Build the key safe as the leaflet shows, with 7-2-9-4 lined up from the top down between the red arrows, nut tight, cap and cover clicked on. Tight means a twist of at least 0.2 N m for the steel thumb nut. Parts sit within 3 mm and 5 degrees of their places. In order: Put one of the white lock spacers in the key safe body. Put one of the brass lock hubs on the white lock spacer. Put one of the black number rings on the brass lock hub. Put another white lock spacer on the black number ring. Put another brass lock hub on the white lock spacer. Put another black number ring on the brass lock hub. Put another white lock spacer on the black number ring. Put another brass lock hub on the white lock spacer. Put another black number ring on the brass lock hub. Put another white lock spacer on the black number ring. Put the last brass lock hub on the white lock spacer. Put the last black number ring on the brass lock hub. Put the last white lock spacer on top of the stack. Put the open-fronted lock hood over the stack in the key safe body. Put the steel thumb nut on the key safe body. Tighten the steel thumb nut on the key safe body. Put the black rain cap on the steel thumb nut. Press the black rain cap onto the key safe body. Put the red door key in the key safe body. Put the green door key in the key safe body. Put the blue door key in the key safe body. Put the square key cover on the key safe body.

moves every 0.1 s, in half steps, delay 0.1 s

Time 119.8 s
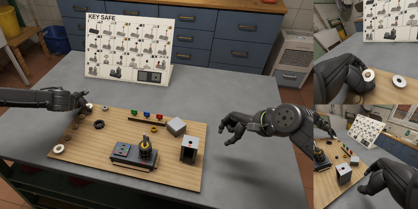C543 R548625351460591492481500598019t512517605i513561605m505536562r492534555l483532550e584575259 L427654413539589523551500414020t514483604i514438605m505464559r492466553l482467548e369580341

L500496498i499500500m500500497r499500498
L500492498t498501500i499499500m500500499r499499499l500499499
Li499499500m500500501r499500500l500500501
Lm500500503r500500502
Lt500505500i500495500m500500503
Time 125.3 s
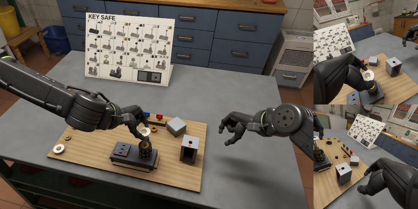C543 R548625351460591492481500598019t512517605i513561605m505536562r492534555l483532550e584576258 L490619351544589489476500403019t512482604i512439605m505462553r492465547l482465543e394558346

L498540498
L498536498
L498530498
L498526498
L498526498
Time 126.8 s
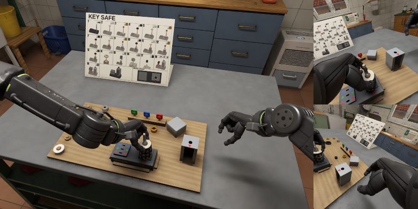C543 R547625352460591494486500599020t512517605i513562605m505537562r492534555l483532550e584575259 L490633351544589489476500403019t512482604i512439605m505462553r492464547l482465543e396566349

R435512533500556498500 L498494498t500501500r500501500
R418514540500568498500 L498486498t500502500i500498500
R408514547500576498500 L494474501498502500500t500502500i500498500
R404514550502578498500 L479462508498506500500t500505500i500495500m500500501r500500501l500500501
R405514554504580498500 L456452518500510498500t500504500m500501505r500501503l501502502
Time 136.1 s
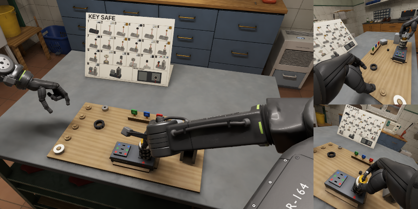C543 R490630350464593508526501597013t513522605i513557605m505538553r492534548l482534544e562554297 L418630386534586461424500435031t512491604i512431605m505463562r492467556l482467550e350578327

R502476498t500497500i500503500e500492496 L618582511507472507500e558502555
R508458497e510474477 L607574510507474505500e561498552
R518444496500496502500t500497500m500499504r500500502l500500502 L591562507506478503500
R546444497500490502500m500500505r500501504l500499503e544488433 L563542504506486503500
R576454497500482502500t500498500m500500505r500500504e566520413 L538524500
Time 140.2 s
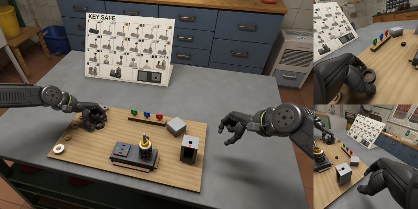C543 R548625351460591493481500598019t512518604i513561605m505537562r492533556l482533550e584574259 L443654389535589471437500423032t512491604i512431605m505463562r492467556l482467550e364582338

Lt501495500i501504500
Lt500499500i500502500
Lt501497500i501506499
Lt501491499i501512498m500500498r500500498l501500498
Lt501484497i502516496m500500497
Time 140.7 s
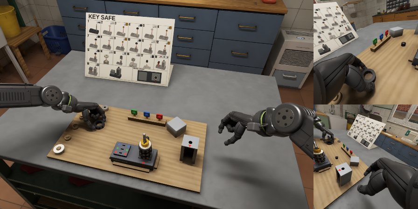C543 R548625351460591493481500598019t512518604i513561605m505537562r492533556l482533550e584574259 L443654389535589471437500423023t512486605i513438605m505463562r492467556l482467550e364582338

Lr500500497
L498496498t501483497i502515497m500500497l501500498
L500492496m500500497r500500498
L507480489500502500500r500500498l501500498
L524462478500504500500m500500497r500500498l500500498
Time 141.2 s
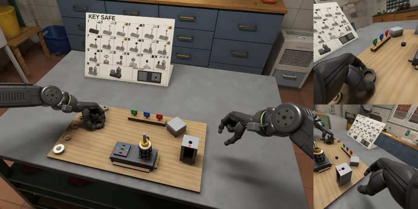C543 R548625351460591493481500598019t512518604i513561605m505537562r492533556l482533550e584574259 L443653389535589471437500423021t512485605i513439605m505463558r492467552l483467547e364582338

L546442459500506500500e513448507
L572424439500508500500m500500498r500500498l500500498e525428512
L591412423500510500500m500500498r500500498e533422513
L602406414500512500500e539428512
L606406409500512500500e541442512
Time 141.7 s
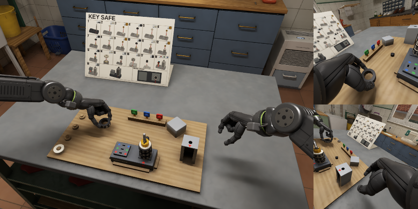C543 R548625351460591493481500598019t512518604i513561605m505537562r492533556l482533550e584574259 L455640379534589470433500426021t512485605i513439605m506463554r492467549l482467545e368568340

L608404409500512500500m500499499r500499499l500499499e549440511
L608408409500512498500e565434512
L606412409498512498500e575426509
L598428414498512500500
L585452425498510500500r500499499l500499499
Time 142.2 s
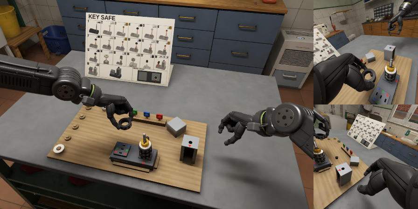C543 R548625351460591493481500598019t512518604i513561605m505537562r492533556l482533550e584574259 L476622362531589467427500431022t512485605i513439605m505462553r492466548l482466544e378556341

L563476444500508500500
L539494464
L518502480
Lt502484496r499499499
L500502496
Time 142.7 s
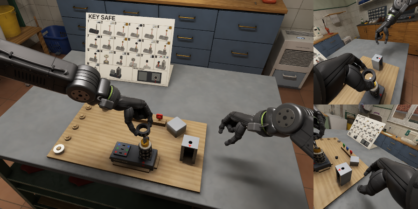C543 R548625351460591493481500598019t512518604i513561605m505537562r492533556l482533550e584574259 L489617351529589466424500435022t512485605i513439605m505462553r492465547l482465543e390548342

R498498498
hold
hold
L498506498
L498516496500498502500e505512506
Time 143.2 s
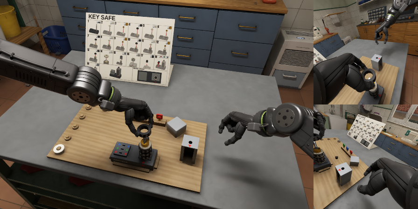C543 R548625351460591493481500598019t512518604i513561605m505537562r492533556l482533550e584574259 L489617351529589466424500435022t513484604i513438606m505462553r491464547l482465543e390548342

L498536496e507526511
L498552496500498502500
L498556498
L498548498500498500500
L498536498
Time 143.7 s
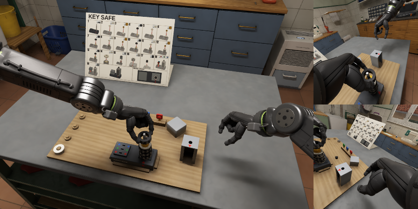C543 R548625351460591493481500598019t512518604i513561605m505537562r492533556l482533550e584574259 L489625351528590466424499435022t513484604i513438606m505462553r491464547l482465543e392552344

L498526498
L498518498
L498512498
L498508498
hold
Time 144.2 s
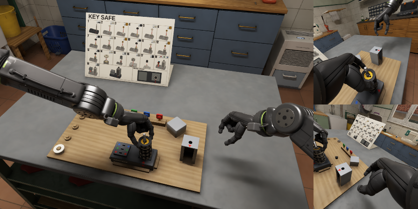C543 R548625351460591493481500598019t512518604i513561605m505537562r492533556l482533550e584574259 L489630351529589466425499434022t513484604i513438606m505462553r491464547l482465543e392557346

hold
hold
Lt502489498i501512497
Lt500496500i500504500
L498498498t500501500i500499500
Li500498500
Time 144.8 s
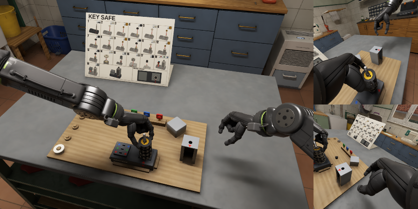C543 R548625351460591493481500598019t512518604i513561605m505537562r492533556l482533550e584574259 L489631351529589466425499434024t513486604i513437606m505462553r491464547l482465543e392558346

Lt500501500i500498500
Lt500502500i500498500
Lt500505500i500495500m500500501r500500501l500500501
Lm500501505r500502503
Lt500502500m500502506r500501505l500502504
Lm500501506r500501503l500501503
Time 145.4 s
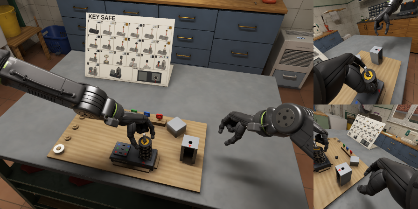C543 R548625351460591493481500598019t512518604i513561605m505537562r492533556l482533550e584574259 L489631351529589466425499434031t513491604i513431606m505463557r491466549l481466544e392557346

Lm500500505r500500502l501501505
Lr500499503
L498496496l501501503
L498488496m500500501r500499503l500500501
L494474499r500500502l500500501
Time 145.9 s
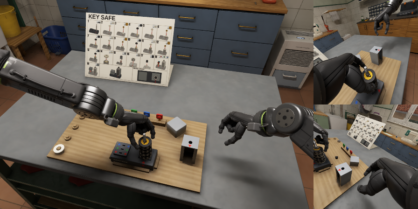C543 R548625351460591493481500598019t512518604i513561605m505537562r492533556l482533550e584574259 L489630351529589466425499434030t513490604i513431606m505464562r491465554l482467549e392557346

L480456500500502500500e475478488
L460444502r500501501e450482483
L424456507500506500500
L393482513500508500500
L369518515500510500500
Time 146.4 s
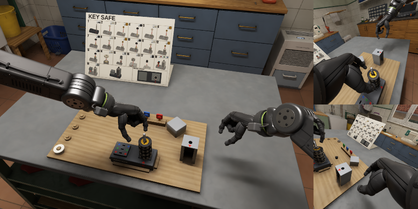C543 R548625351460591493481499598019t512518604i513561605m505537562r492533556l482533550e584574259 L479622353528590466423499436030t513490604i513431606m505464562r491466555l482467550e380555342

L355544516500510498500
L349558517500510498500
L347564517498510500500e383582433
L347566517498512500500e396574426
L349564517498512500500e412566424
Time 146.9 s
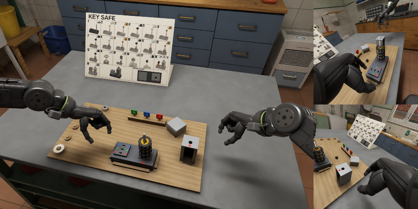C543 R548625351460591493481500598019t512518604i513561605m505537562r492533556l482533550e584574259 L449633357527589464419500441030t513490604i513431606m505464562r491466555l482467550e354571330

L349564517500512500500e428556425
L353562517500510500500e443542433
L369556515500510500500
L391546513
L422534508500506502500
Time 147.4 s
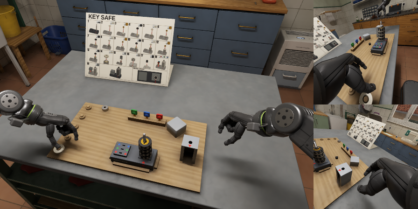C543 R548625351460591493481500598019t512518604i513561605m505537562r492533556l482533550e584574259 L420645360525589462415501447030t513490604i513431606m505464562r491466555l482467550e341580316

L452520505
L476510500
hold
hold
hold
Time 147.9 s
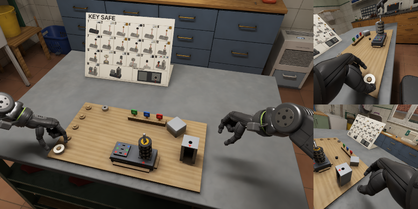C543 R548625351460591493481500598019t512518604i513561605m505537562r492533556l482533550e584574259 L414648361524589461414500448030t513490604i513431606m505464562r491466555l482467550e340581314

hold
L498504500
L498510500
L498520498
L498528498
L498530498
L498528498
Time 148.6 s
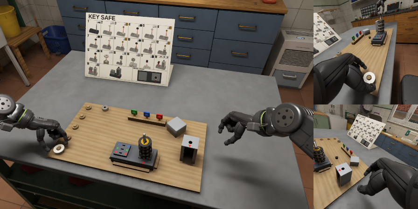C543 R548625351460591493481500598019t512518604i513561605m505537562r492533556l482533550e584574259 L413651361523589461414500448030t513490604i513431606m505464562r491466555l482467550e341583315

L500520498
L500512498
hold
Li499500500
hold
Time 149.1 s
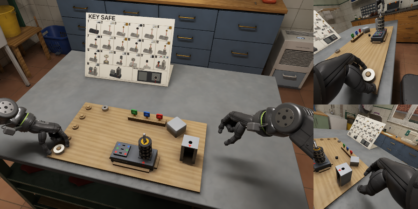C543 R548625351460591493481499598019t512518604i513561605m505537562r492533556l482533550e584574259 L413654361523589461414500448030t513490604i513431606m505464562r491466555l482467550e341583316

Lt499499500
hold
Li499500499
L500502498
L500496498t498499500
L500494496
hold
L500494496
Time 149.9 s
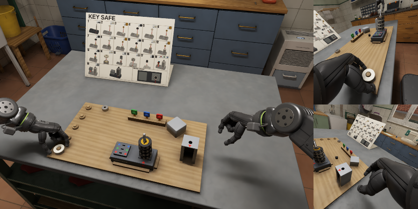C543 R548625351460591493481500598019t512518604i513561605m505537562r492533556l482533550e584574259 L413654361523589461414500448030t512490604i512431605m505464562r491466555l482467550e341583316

L500496498t501500500
Li500500501
hold
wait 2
Lt500494500i500505500
Lt500489500i500511500
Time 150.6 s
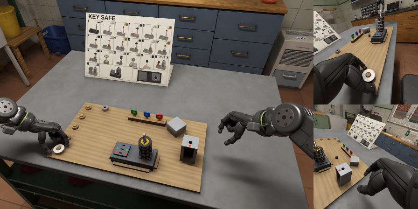C543 R548625351460591493481500598019t512518604i513561605m505537562r492533556l482533550e584574259 L413653361523589461414500448030t512490604i512431606m505464562r491466555l482467550e341583315

Lt500497500i501503500
Lt500492499i501508499m500500499r500500498l500500499
Lt500499500i501505499m499500500r501500500l501500500
Lt501494499i501510498m500500499r500500499l501500499
Lt501490498i501513497m500500497r500500498l500500498
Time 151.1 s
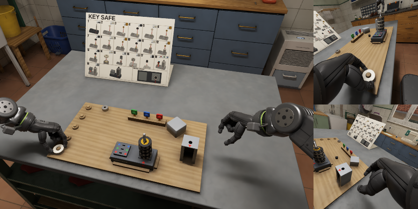C543 R548625351460591493481500598019t512518604i513561605m505537562r492533556l482533550e584574259 L413653361523589461414500448019t512483604i513439605m505464562r492466555l482467550e341583315

Lt501488497l500500498
L500498498t501488498r500500498l500500498
L500494498m500500497r500500498l501499498
L500490498i502513498r500500498
L500482498m500500497r500500498l500500498
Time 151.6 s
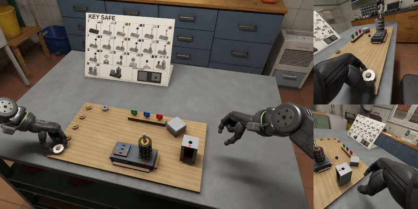C543 R548625351460591493481500598019t512518604i513561605m505537562r492533556l482533550e584574259 L413653361523589461414500448018t513482604i512440605m505464557r492466551l482466546e341583315

L502478498
L506476497500498500500m500500498r500500498l500500498
L523470494500494498500
L547458491500486498500
Re500500500 L579446486500476500500i501512497m500499498r500499498l500499499e507476513
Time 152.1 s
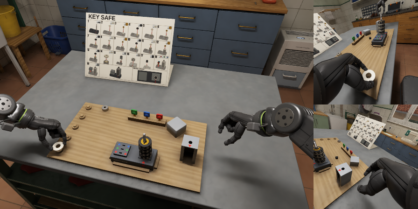C543 R548625351460591493481500598019t512518604i513561605m505537562r492533556l482533550e584574259 L417647361525589462416500446018t513483604i513440606m505464554r492466549l482466544e340582314

L609440481500466500500e519468526
L628436477500460500500
L638434476500458498500e546460558
L640432476500458498500e557462567
Re499496506 L642434476500458498500
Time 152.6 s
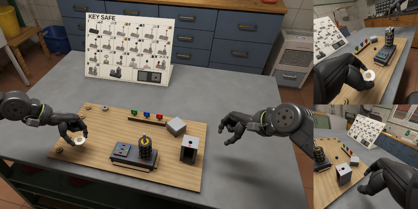C543 R548625351460591493481500598019t512518604i513561605m505537562r492533556l482533550e584574259 L439636358532589469431499427019t513483605i512441605m505463553r492465548l482465543e345576320

L642434476500456498500t500488497r500499499l500500499
L642434476502456496500
L640436476502454496500
L638440476502456496500
L627452480502460496500e645476564
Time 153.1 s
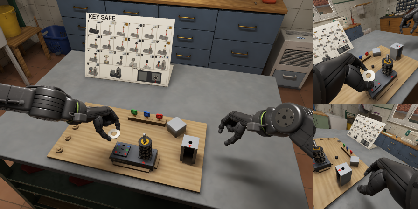C543 R548625351460591493481500598019t512518604i513561605m505537562r492533556l482533550e584573259 L470623354540589480456499410019t512483604i512441605m505463553r492464547l482465542e364570338

L607468481502466498500
L577484486502474498500
L545496490
L520502494500492498500
hold
